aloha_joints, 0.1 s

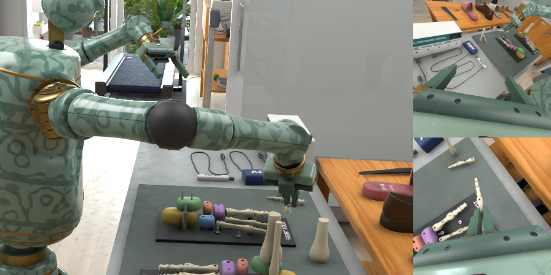R joints 117 59 -118 84 -76 60 -57, 602 -333 98, 32 41 -86, 80 -59 1, 7. L joints 51 79 -15 115 -82 80 -46, 462 284 278, 37 -73 -57, -86 -51 9, 110. Torso joints 271. Base. Camera -12 -1536 635, 30 91 -28, 95 -30 6
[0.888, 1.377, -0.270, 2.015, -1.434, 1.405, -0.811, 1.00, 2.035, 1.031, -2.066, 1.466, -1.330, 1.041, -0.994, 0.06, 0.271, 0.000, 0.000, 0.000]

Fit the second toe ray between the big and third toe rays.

[0.880, 1.378, -0.270, 2.016, -1.433, 1.399, -0.813, 1.00, 2.127, 1.076, -2.152, 1.630, -1.450, 0.928, -0.636, 0.00, 0.273, 0.000, 0.000, 0.000]
